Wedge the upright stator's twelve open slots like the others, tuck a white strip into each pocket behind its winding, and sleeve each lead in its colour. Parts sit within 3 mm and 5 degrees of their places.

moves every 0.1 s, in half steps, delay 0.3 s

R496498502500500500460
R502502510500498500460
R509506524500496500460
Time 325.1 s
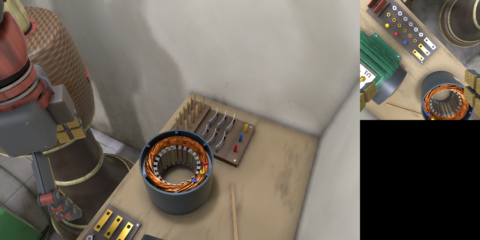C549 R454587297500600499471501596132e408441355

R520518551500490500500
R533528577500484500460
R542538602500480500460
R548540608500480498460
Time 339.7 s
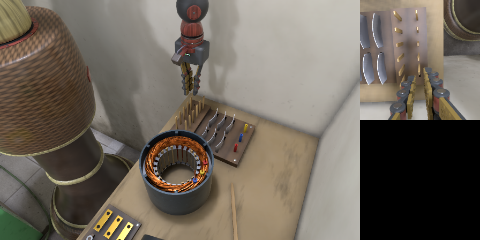C549 R505640403500600499413501550013e459474402

hold
R498510502
R498520502
R498526500
R498522500502500498500
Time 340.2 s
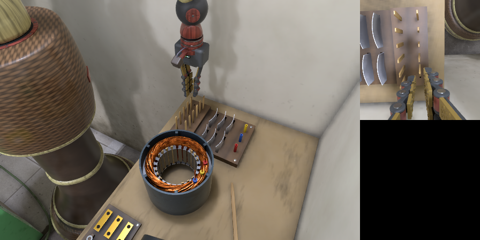C549 R505640403500600500413500550013e459475402

R498514500
R498506500
hold
R496498500500500500487
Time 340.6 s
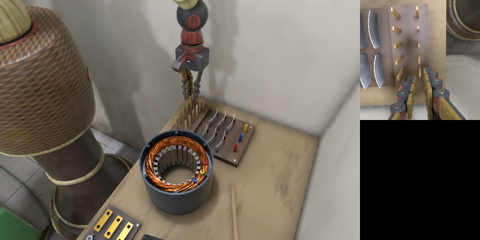C549 R505646403500600500413500550013e461479401

hold
hold
hold
hold
hold
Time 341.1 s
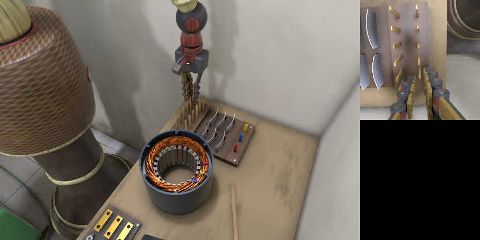C549 R505646403501600500413500550013e461479401

hold
hold
hold
hold
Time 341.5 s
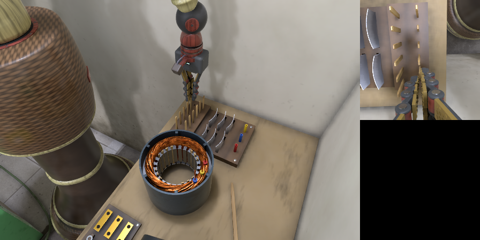C549 R505646403501600500413500550002e461479401

R498484500
R498468500
R498446500
R496432500
R498420498500502500500
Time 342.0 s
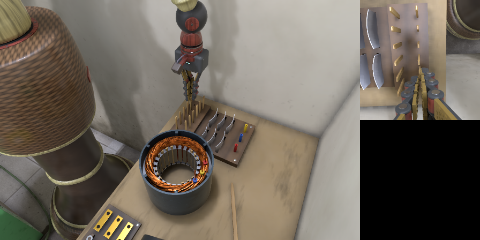C549 R505642403501600500413500550002e460477401

R496414496500506502500
R492402488500518502500
R487394473500532500500
R480398453500556500500
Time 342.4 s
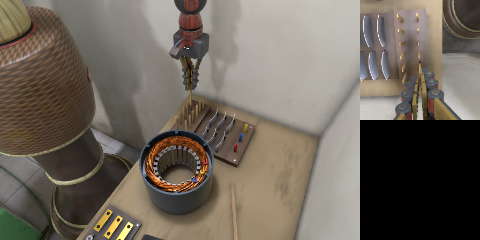C549 R505626403501600500415501552002e453465401

R470414435500578502500
R465444421500596502500
R465470415500604502500
R463492413500608502500
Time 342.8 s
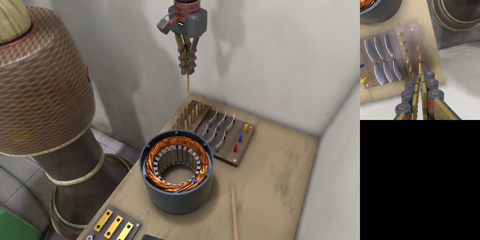C549 R501609395501600500437501578002e440451396

R465500413498608502500
R461502412498608502500
R461502412498608502500
R461502412498608500500
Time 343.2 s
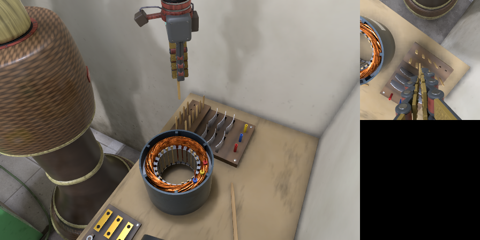C549 R494606375501600500514500599002e434448387

R461502414498608500500
R461502414498606500500
R463502415498606502500
R463504415500606502500
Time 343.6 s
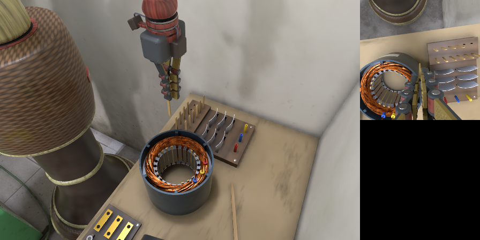C549 R488606360501600500572499569002e431448378

R463510417498604500500
R469536431498586500500
R476562451498562500500
R487566475498534500500
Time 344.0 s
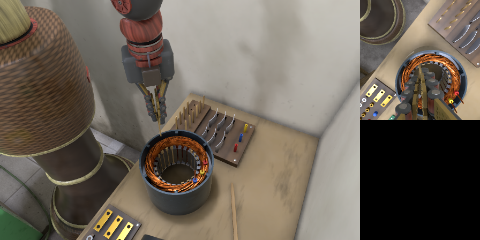C549 R480608340500600500600500495002e428449369

R494548492498514500500
R496524502
hold
hold
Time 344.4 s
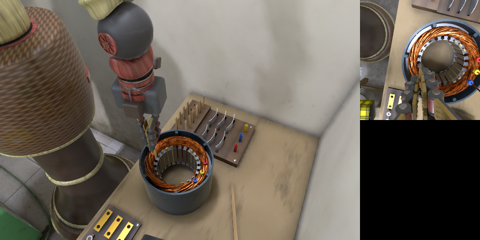C549 R478619335500600500596500473002e433456362

hold
hold
hold
R498498502
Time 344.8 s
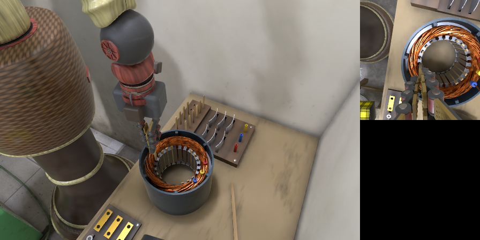C549 R478620335500600500596500474002e434457361

hold
hold
hold
hold
hold
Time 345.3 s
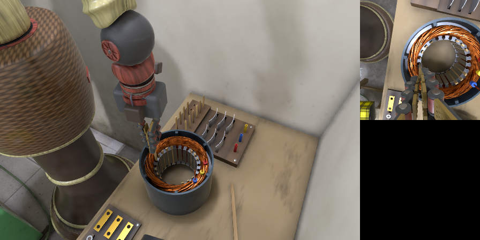C549 R478620335500600500597500474002e434457361

R496498502
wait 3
R496502500500498500500
R496506500
R496510500
R496512502
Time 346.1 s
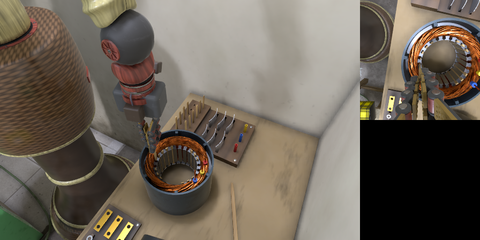C549 R478620335500600500597500475002e434457361

R496520502
R496528502
R496542502
R494552502
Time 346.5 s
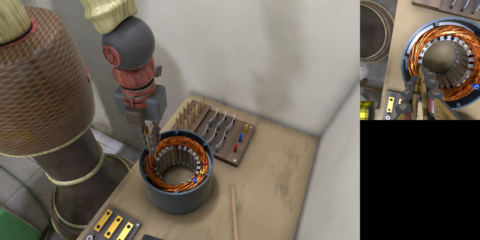C549 R478623335500600500597500475002e435459360

R494552504
R494542504
R494528504
hold
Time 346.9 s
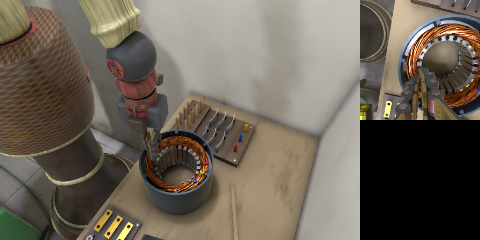C549 R478630335500600500597500475002e439465358

hold
hold
R494506502500500500510
R494506502500500500503
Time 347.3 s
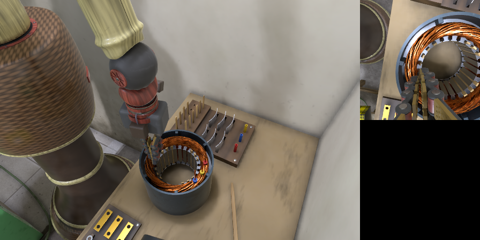C549 R478633335500600500597500475002e440467357

hold
R496504502
hold
hold
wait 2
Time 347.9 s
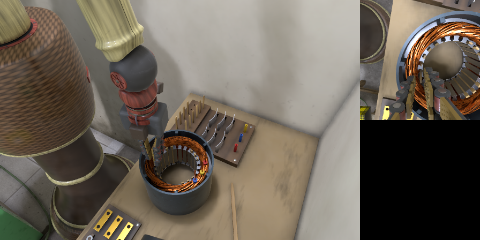C549 R478634335500600500597500475012e441467357

hold
hold
R498486500
R498476500
R500468500
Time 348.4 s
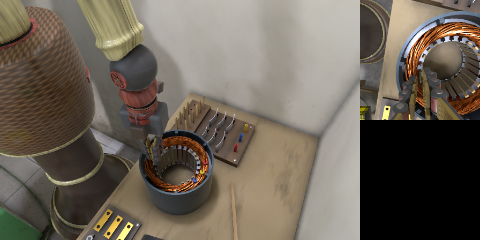C549 R478634336500600500597500475008e441467357

R500472502500496500492
R508482500500484500500
R516492499500464500500
R518500499500432500500
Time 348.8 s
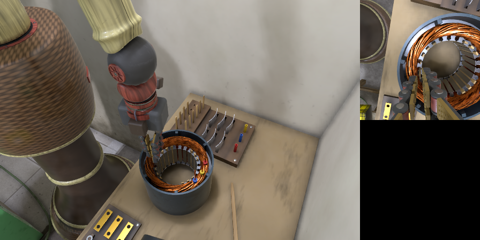C549 R478628335500600499597500476008e438464359

R514500499500402500500
R506500500500384500500
R500498500500378500500
R496498502500376500500
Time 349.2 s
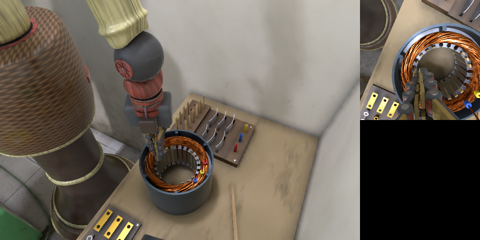C549 R482628335500600499598500518000e440464359

R496498502500382500500
R498498502502406500500
R498500500502436500500
R496508500500466498500
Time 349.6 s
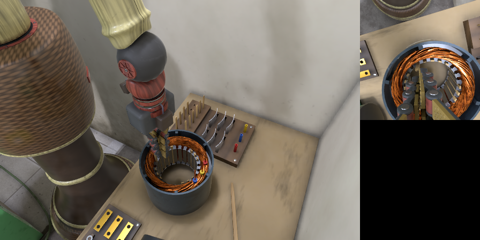C549 R482628335500600499553501585000e440464359

R494520502
R494538504
R494556504
R494560504
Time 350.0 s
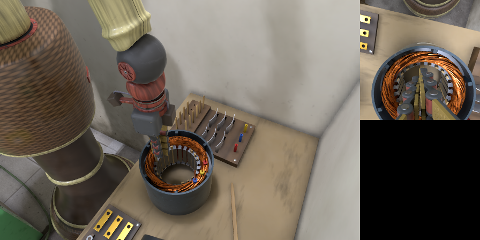C549 R482630335501600499525500597000e440465359

R494548504
R492528504
hold
hold
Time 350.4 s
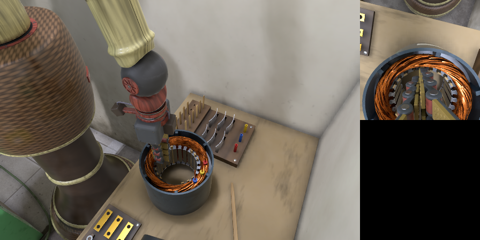C549 R482639335500600500525500597000e445472356

R496504502
R498490500
R500456502500502500500
R502424512
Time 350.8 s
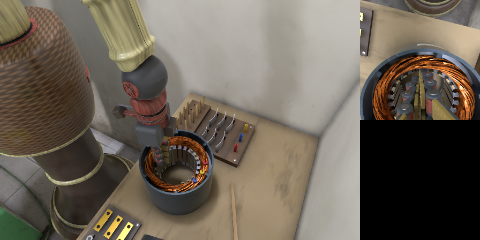C549 R482639335500600500525500597000e445472356

R506426548498508496500
R509456588498514494513
R514492615498520494500
R519512619498520494500
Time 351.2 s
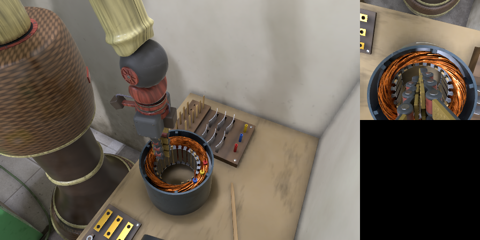C549 R483628338501600499527500596000e440464361

R517524621498522492500
R517528619498520492500e545526576
R514536611498520492500e547534574
R512544595498516494500
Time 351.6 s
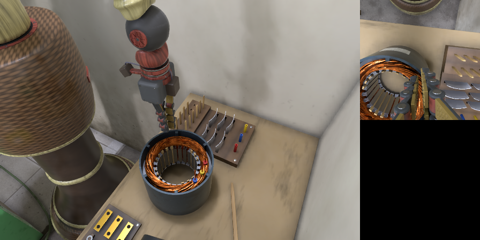C549 R487629361506600496540501592012e443462376

R506548560500510496500
R501540526
R498524504
R496510498
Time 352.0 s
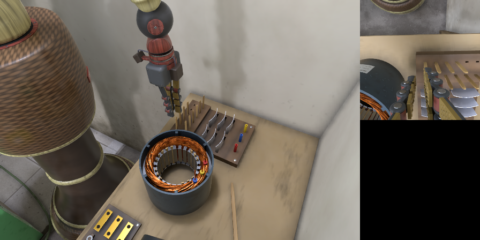C549 R490637380509599494549501587013e448469388

hold
hold
hold
R498508502500500498500
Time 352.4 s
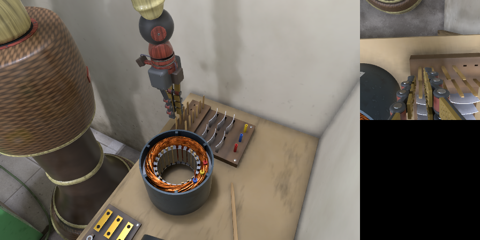C549 R490641380509599495549500587013e449471388

R498518502
R496526500500502498500
R496522500
R496514500
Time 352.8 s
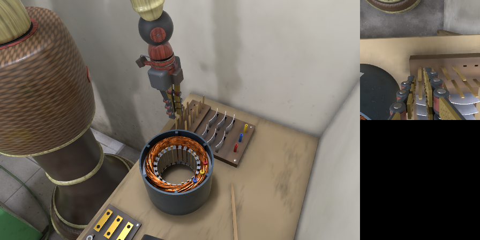C549 R490643380510599495550499587013e450473388

hold
hold
R498496502500500500487
hold
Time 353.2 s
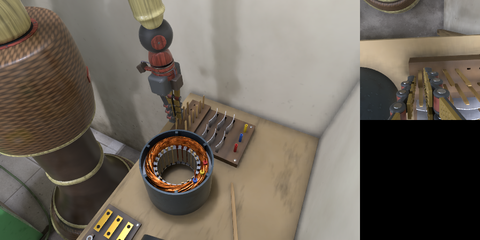C549 R490646380510599495550499587013e450476388

hold
R496500500
hold
hold
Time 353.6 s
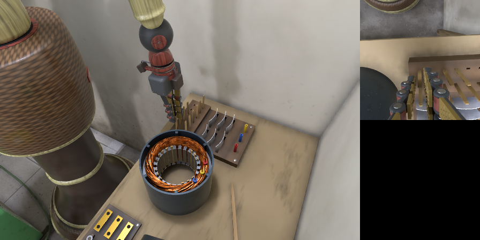C549 R490646380510599495550499587007e450476388

hold
hold
hold
hold
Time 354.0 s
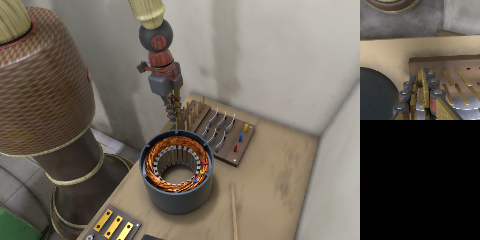C549 R490646380510599495550499587006e450476387

R498486502
R498472502
R498448500
R496428500
R496404498500506500500
R494388492500516500500
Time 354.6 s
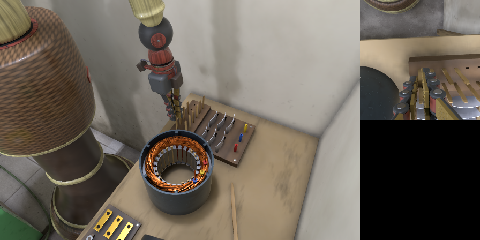C549 R490643380510599495550499587006e449472388

R491384476500540502500
R488394457500568502500
R484426441500594502500
R485458431500608502500
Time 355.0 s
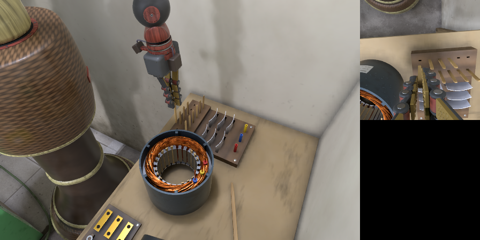C549 R489623379511599494556499583006e438455389

R483486427500614502500
R483496427498614502500
R481500429498614502500
R483500429498614502500
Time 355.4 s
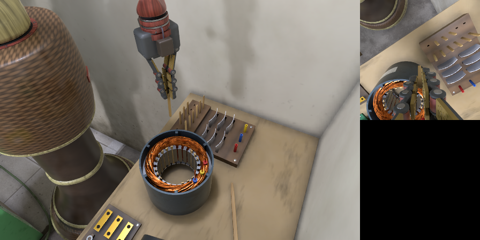C549 R487610367504599490595499532006e430450385

R481502429498614500500
R481500431498614500500
R481500431498614500500
R483502433500612500500
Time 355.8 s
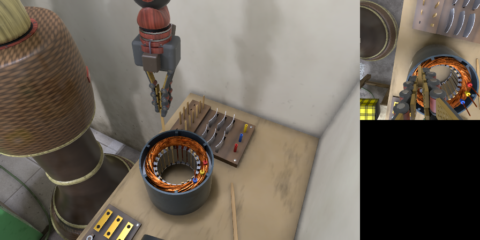C549 R484610353495599491590500456006e431453377

R484518439500602500500
R486534449498586500500
R491544470498552500500
R494538488498522500500
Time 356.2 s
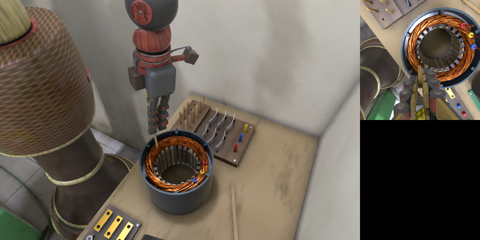C549 R480611339490599497532501405006e431457368

R496522500
R498506502
hold
R496498502
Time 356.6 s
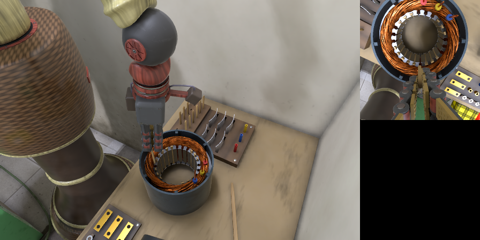C549 R479619333489599500500500400006e435463363

hold
R496500500
R496504500
R496508500
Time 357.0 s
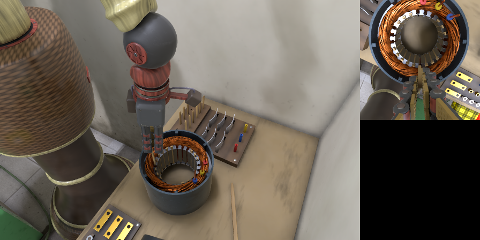C549 R479620333489599500501500400006e435463363

R496512502
R496516502
R496522502
R494532502
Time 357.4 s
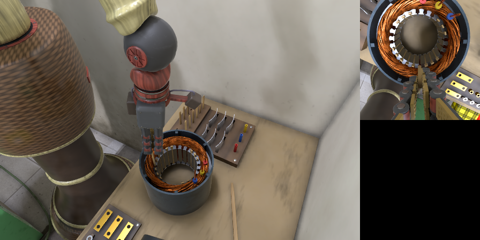C549 R479622333489599500501500400006e436464362

R494546502
R494550502
R494546502
R494532504
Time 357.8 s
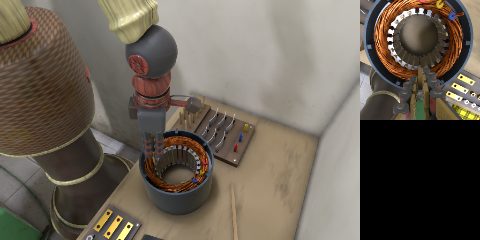C549 R479627333489599500501500400006e438467361

R494518504
hold
hold
R494506502500500500510
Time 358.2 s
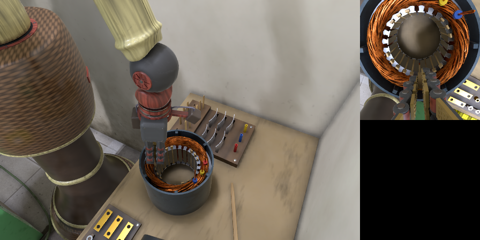C549 R479632333489599500501500400006e440471359

R494506502500500500505
hold
hold
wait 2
R498494502
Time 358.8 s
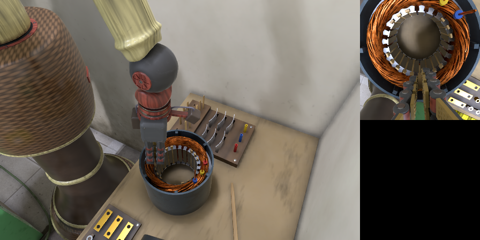C549 R479633333489599500501500400009e441472359

R498484502
R500472500
R500464498
R500466500500500498489
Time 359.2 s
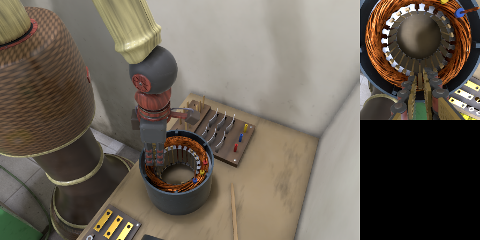C549 R479633333489599500501500400011e440471359

R504478504500500494500
R508490506500500488500
R510498506501502484500
R510498506501502484500
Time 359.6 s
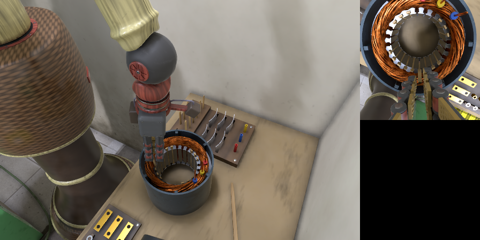C549 R480627334492600500501500400011e437467361

R504500506500500490500
hold
R496506502
R496514502
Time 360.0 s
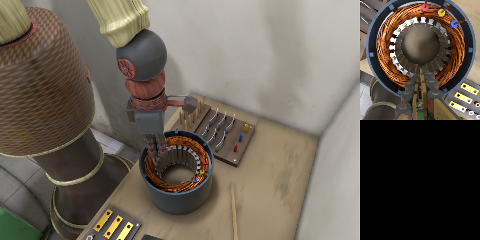C549 R482627334501600500500500400000e435466361

R494528502
R498538502
R496548504
R494558504
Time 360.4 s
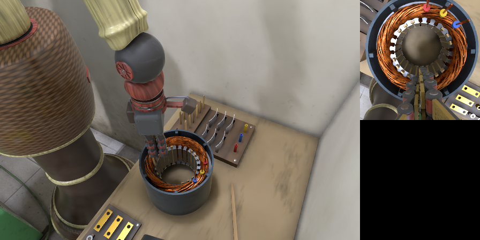C549 R482629334501600500500500400000e436467361

R494548502
R492536504
R492522504
hold
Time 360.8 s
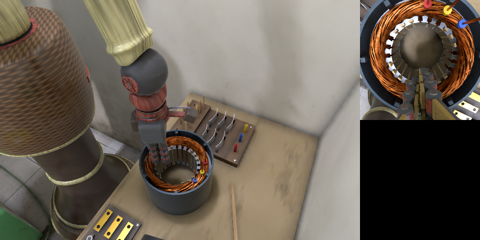C549 R482638334500600500500500400000e440474358

hold
R494504502
R498494502
R500466506502492500500
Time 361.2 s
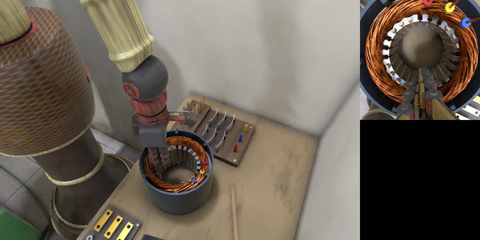C549 R482639335500600499500499400000e441475358

R501440514500478500500
R505438538500448500500
R506460560500416502513
R509486572498398504500
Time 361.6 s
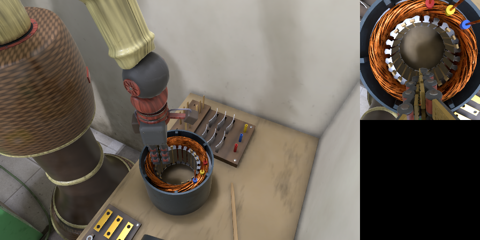C549 R483632336500600500510500401000e439470360

R513500573498392504500
R511508572498392504500
R513506573498392504500
R511506572498392502500
